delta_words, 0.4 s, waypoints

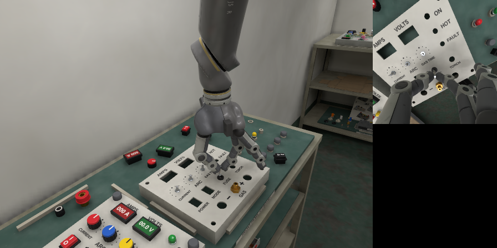R 67 399 518, 5 100 1, 97 -6 26, 2, tips 0 -14 176, 30 100 175, 0 11 178, -30 97 176. Base. Camera 501, -2 48 88, 100 5 0

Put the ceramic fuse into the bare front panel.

R down 3 tipaway 0 close 2t500506497i500500500m500491497r500500500 B500500500
